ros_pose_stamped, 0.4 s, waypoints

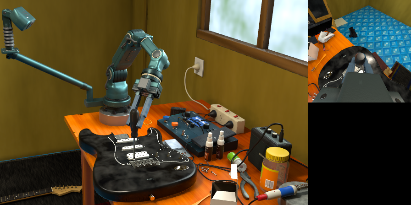R 457 -95 900, 46 -52 -72, -75 -66 0, 23. Camera 1474 -485 1359, -86 38 -34, 40 92 3
pose: {position: {x: 0.4570, y: -0.0948, z: 0.9001}, orientation: {x: 0.846, y: -0.383, z: 0.339, w: 0.154}}
gripper: {position: 0.0228}

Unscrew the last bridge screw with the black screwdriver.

pose: {position: {x: 0.4547, y: -0.0939, z: 0.8942}, orientation: {x: 0.916, y: -0.163, z: 0.360, w: 0.066}}
gripper: {position: 0.0000}
